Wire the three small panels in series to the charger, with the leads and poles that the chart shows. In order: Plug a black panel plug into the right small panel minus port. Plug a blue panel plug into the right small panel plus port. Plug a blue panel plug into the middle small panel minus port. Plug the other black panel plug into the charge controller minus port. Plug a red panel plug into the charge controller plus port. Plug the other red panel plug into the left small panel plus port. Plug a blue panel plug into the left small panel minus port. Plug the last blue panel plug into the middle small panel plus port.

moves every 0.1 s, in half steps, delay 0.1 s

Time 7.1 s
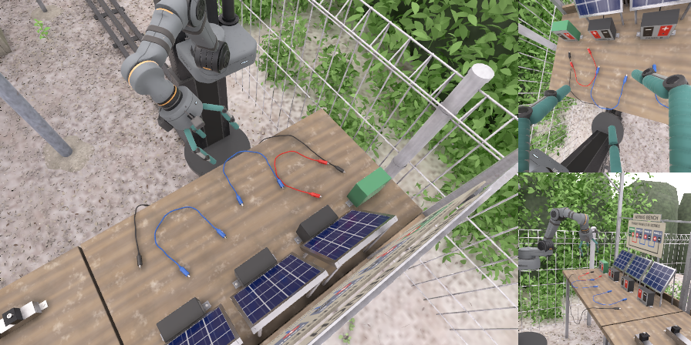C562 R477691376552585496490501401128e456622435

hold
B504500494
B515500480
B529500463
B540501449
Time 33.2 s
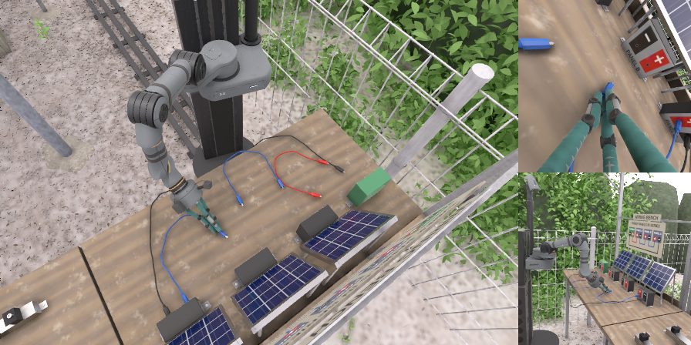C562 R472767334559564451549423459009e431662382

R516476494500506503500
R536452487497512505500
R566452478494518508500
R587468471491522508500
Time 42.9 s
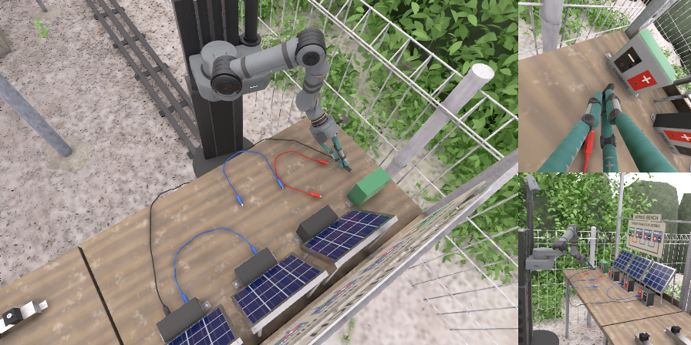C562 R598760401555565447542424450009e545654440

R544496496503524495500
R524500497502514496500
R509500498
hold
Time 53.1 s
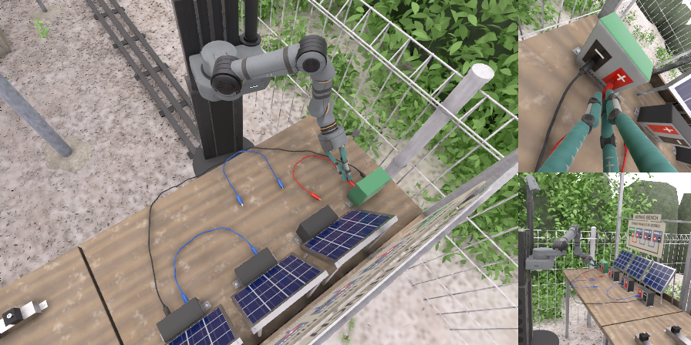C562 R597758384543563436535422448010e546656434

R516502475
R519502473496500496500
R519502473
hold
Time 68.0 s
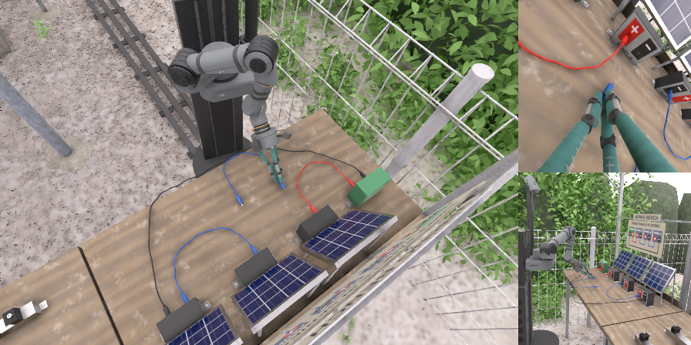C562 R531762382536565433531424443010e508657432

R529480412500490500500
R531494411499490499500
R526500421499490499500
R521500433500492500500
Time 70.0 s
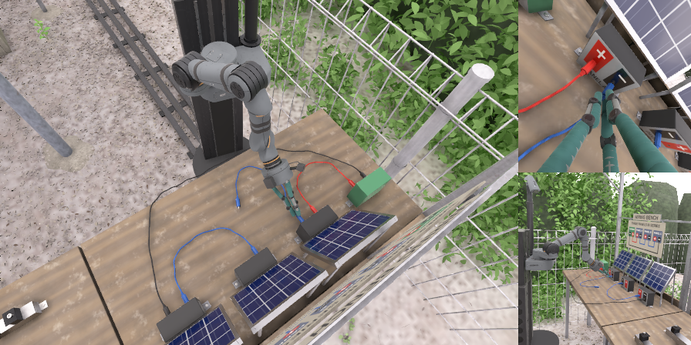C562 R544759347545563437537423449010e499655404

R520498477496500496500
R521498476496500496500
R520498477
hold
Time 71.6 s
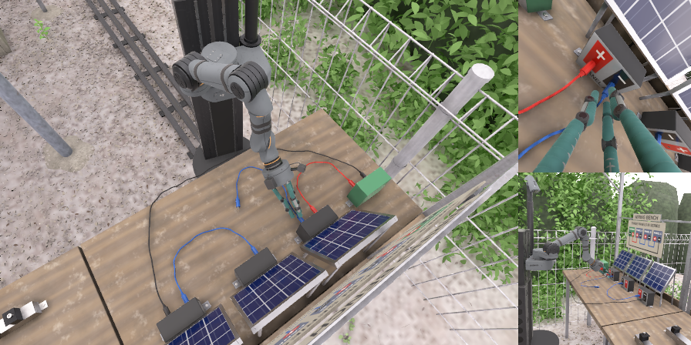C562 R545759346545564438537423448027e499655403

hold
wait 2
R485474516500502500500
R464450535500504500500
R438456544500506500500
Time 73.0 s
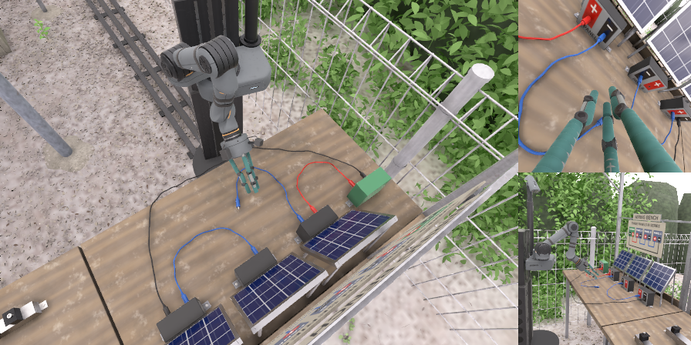C562 R502751368538564433531423444027e478644415

R432534529501506501500
R451538520501506501500
R468534512
R484520506
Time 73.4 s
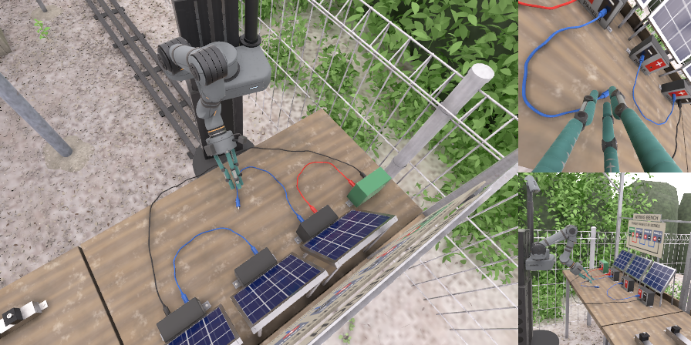C562 R489758373534564432529424443027e471651414

Re466500541
R500502500e468492539
hold
hold
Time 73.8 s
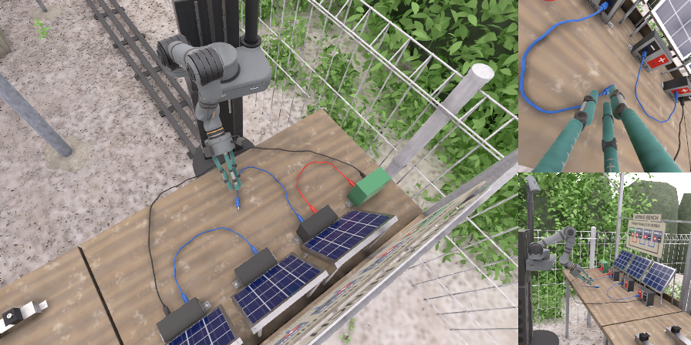C562 R487760373534564431529424443027e468654416

hold
hold
hold
hold
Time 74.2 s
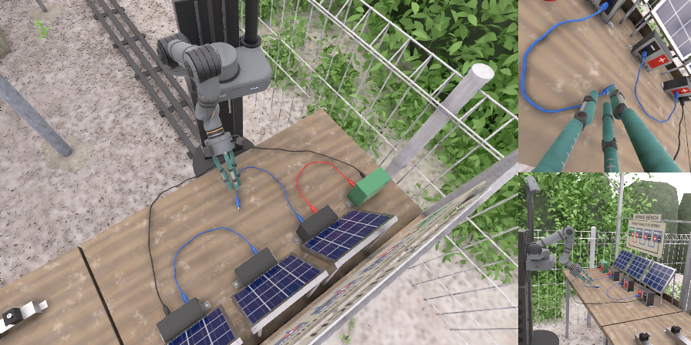C562 R487760374534565432530424442027e466653418

R499498501
hold
hold
hold
R503502492500514500500
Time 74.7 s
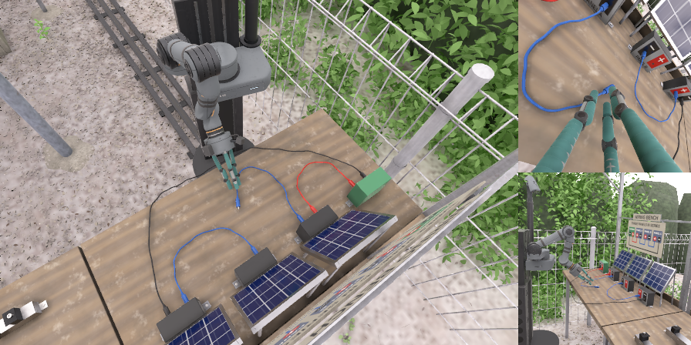C562 R487759374534565432530424442027e466653418

R507506483501528499500
R511508482499532499500
R508510482499532499500
R507516481500532500500
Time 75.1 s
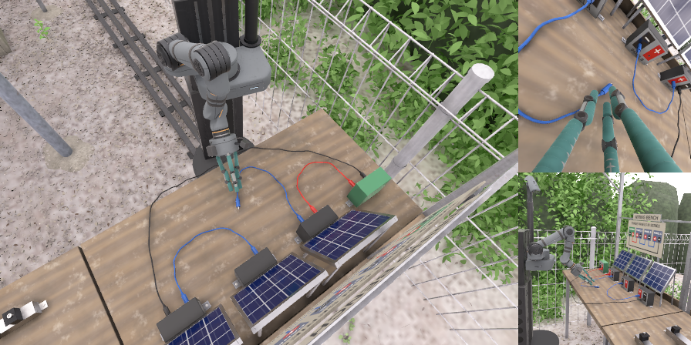C562 R488760371523565427519424438027e474654422

R508522479500528500500e555522502
R507526483500518500500e540524491
R502524487e524526484
R499518493
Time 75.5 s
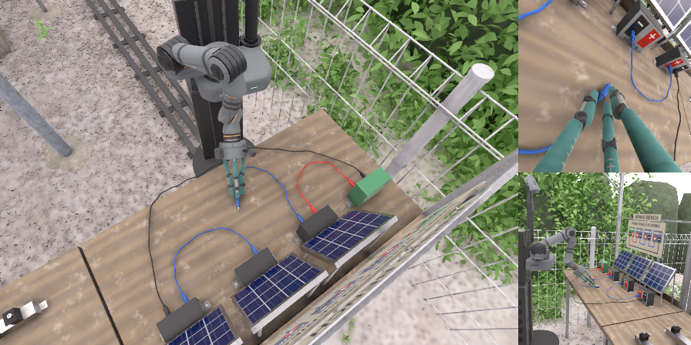C562 R490765367509565424507424436027e484658422

R500512497
hold
R501508499500500500473
hold
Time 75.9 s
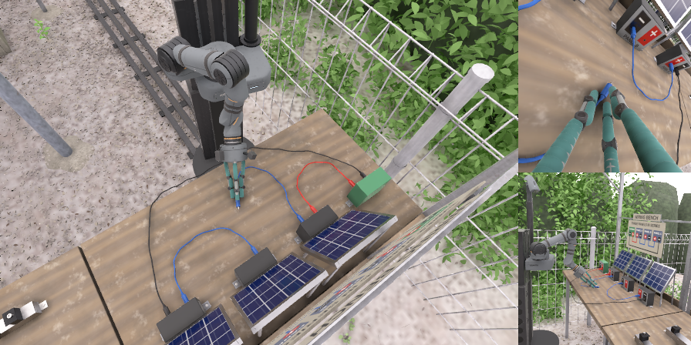C562 R489767366508564424507423436026e486660421

hold
R506506498501498499500
hold
hold
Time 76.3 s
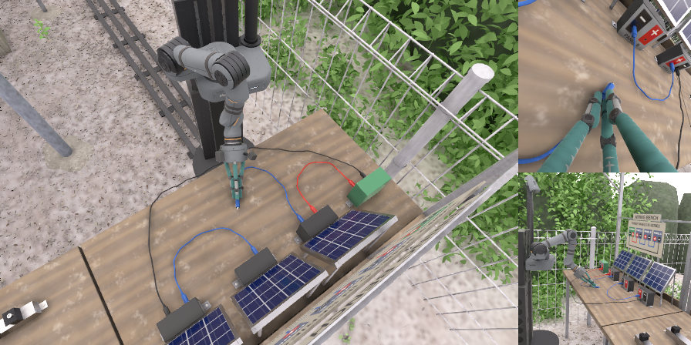C562 R489767366508564424507423436010e486661421

hold
hold
hold
hold
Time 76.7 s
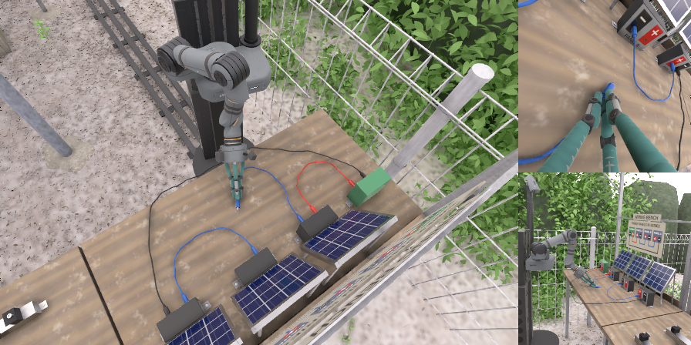C562 R489768366509564424507423436009e486661421

R500470500500496503500
R500438497500490506500
R497424476498484507500
R493430450497480508500
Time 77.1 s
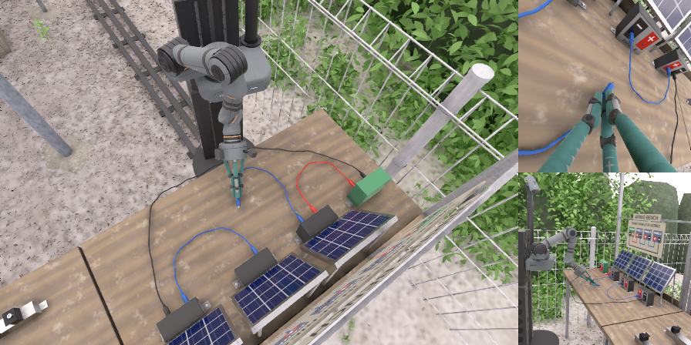C562 R490761366510564424510423437009e483654422

R491458420495478510500
R489486400495478510500
R489500392495476510500
R488502393495476510500
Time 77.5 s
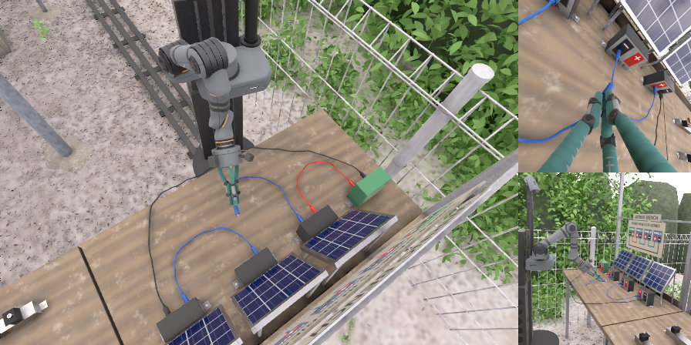C562 R488751350518563425526423441009e470646413

R486502394495478510500
R488504396495478510500
R493512407495478510500
R496520423495480507500
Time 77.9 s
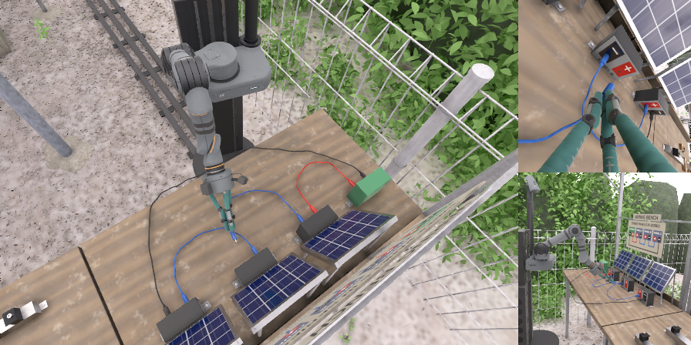C562 R485752327526563427541424449009e459650400

R502530451497486505500
R504534475497490505500
R506522492497494503500
R503508497
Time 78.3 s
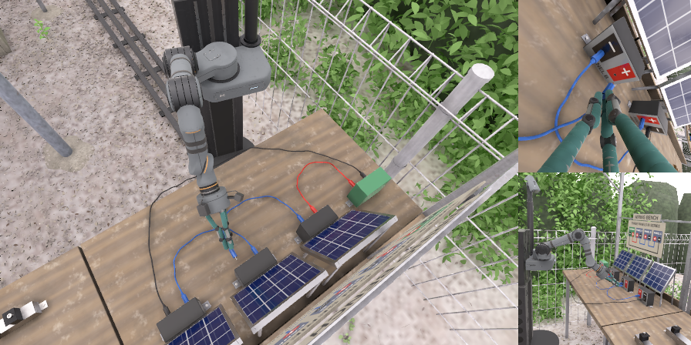C562 R485758315531563429551426457009e456658392

hold
hold
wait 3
R503502500
hold
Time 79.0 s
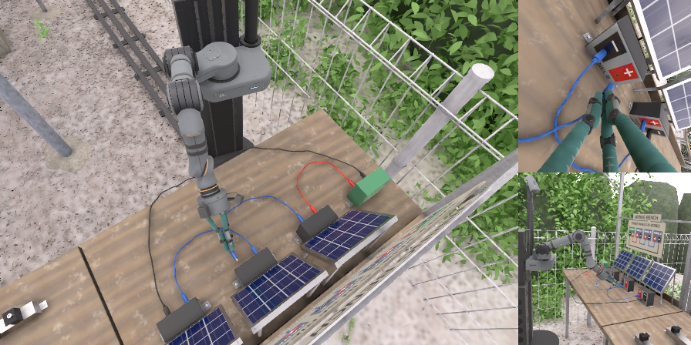C562 R485759315532563429551425457009e456659391

hold
hold
R508498491500496500500
R517498480500494500500
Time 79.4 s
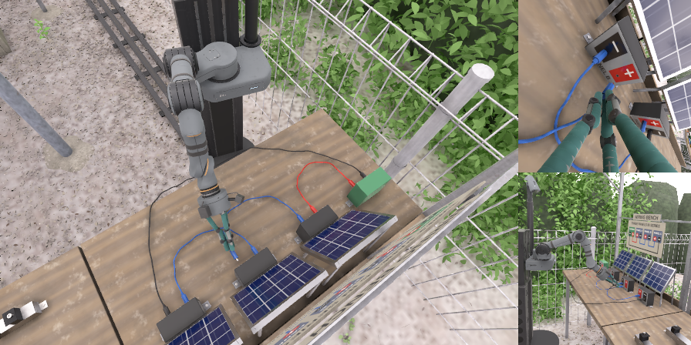C562 R486759315532563429551425457009e456659391

R515500478
R512500484
R508498488
R506500489
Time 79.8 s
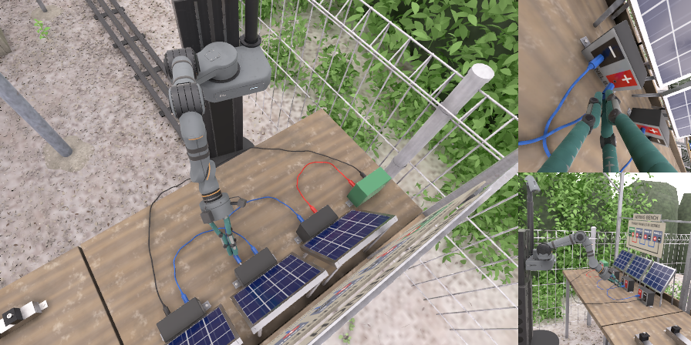C562 R489759311534563430552425459009e457660389

R509500486499500499500
R515498484497498500500
R518498481
R523496477496496498500
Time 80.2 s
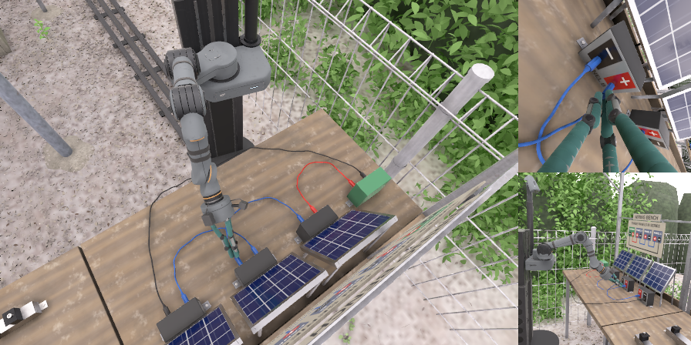C562 R490759309534562430552425459009e458661388

R526496475495496497500
R527496476493496498500
hold
hold
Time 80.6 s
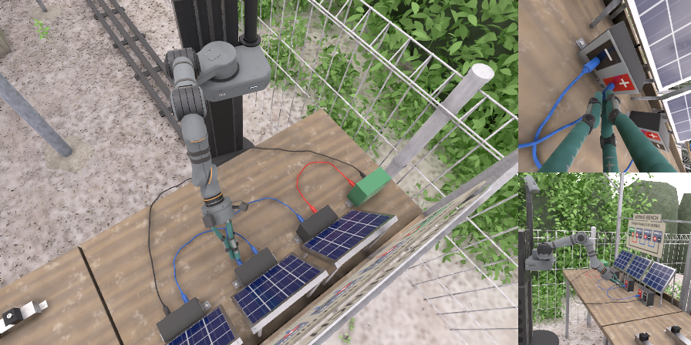C562 R490759308534562430552425459009e459662387

R515496487496498498500
R506498495499500499500
R501498501500500500500
R498500504
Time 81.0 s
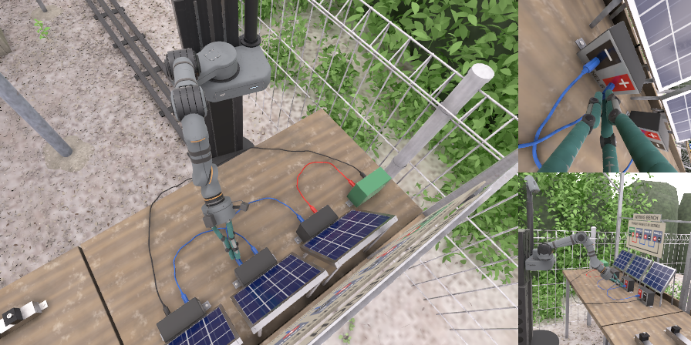C562 R490759308534563430552426459008e459661388

R498500504500500500500
hold
hold
R497500503501500499518
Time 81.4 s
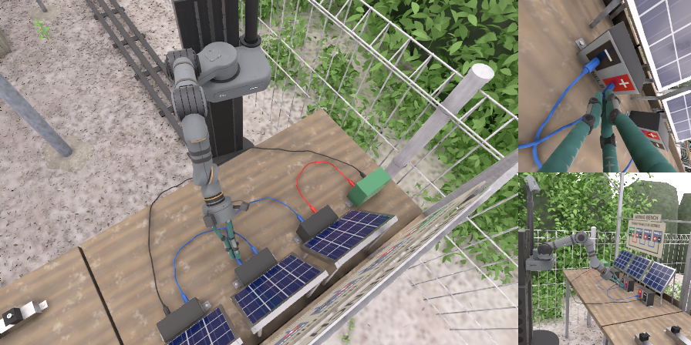C562 R491759308533563430552425459009e459661388

hold
hold
hold
hold
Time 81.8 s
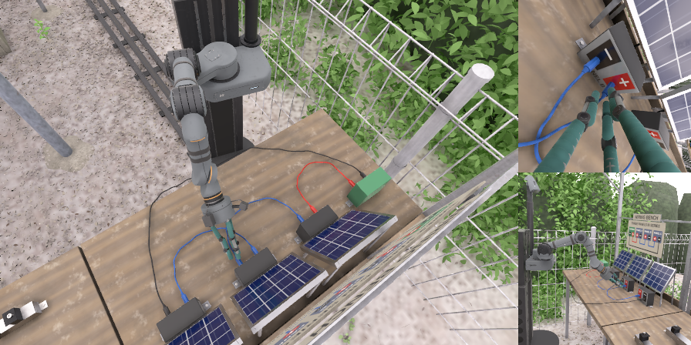C562 R490759308534563430552425458025e458661388

hold
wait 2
R488480519508508501500
R475460538518516500540
R473448545524522500540
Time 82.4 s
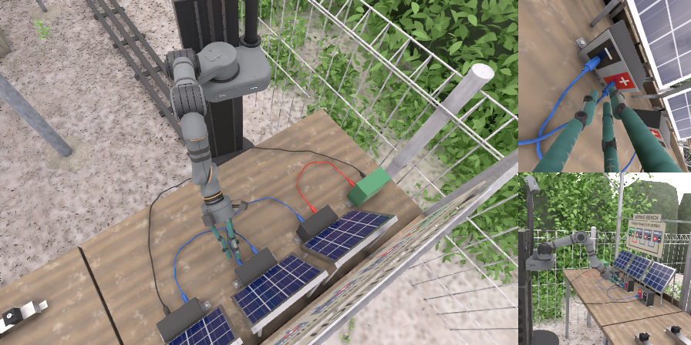C562 R489757310532565431551427455027e458658389

R481448541525524502540
R491450538527524500538
R495454534527524500500
R500456530524522500500
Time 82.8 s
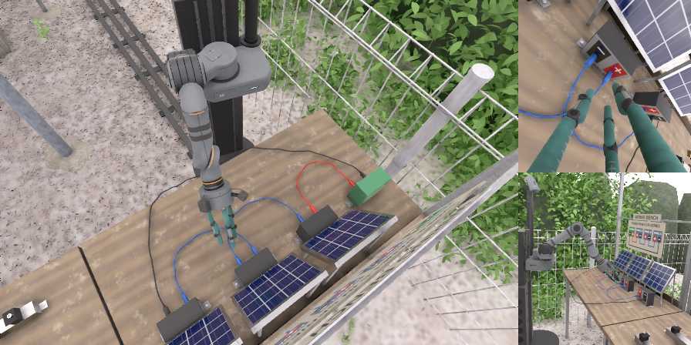C562 R485746319521576439542436435048e459642398

R507460526523520499500
R508462525524520500500
R508460527525522502500
R507460529524522500500
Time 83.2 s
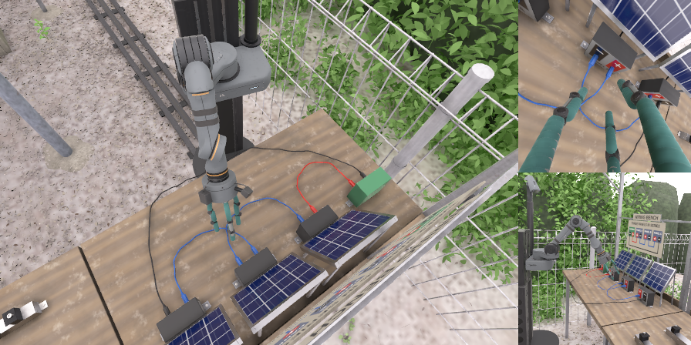C562 R485737324513586450529449419070e466631401

R503462527523522501500
R499474517515516502500
R500490506
hold
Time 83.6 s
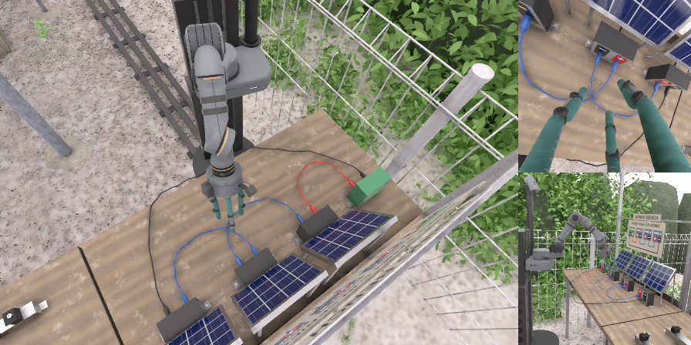C562 R486729330507592463517462409070e472626404

R500500500500500500500
hold
hold
hold
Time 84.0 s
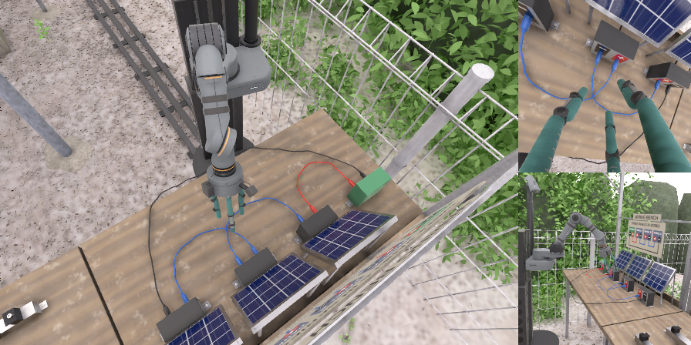C562 R487729330507593463517463409070e473626404

hold
hold
hold
hold
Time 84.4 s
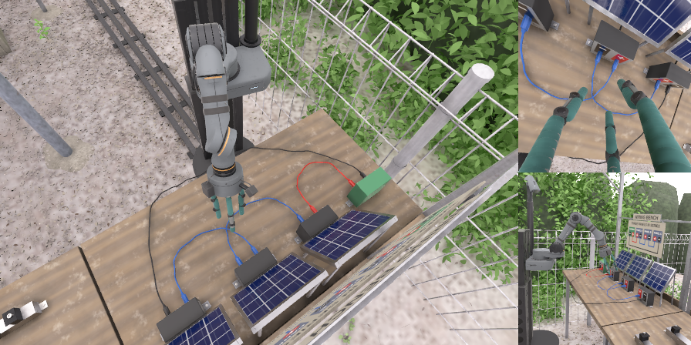C562 R487729330507593463517462409070e473626404

hold
hold
hold
hold
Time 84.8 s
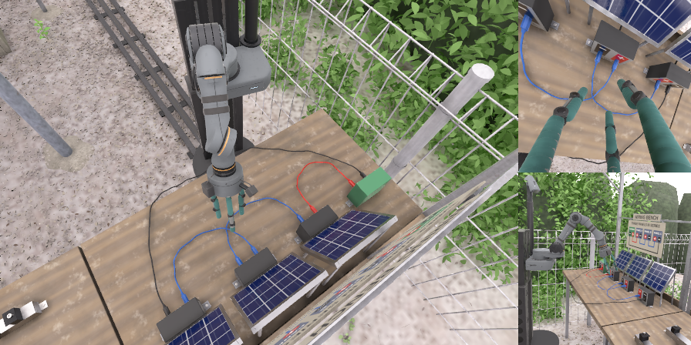C562 R487729330507593463517462409070e473626404

done
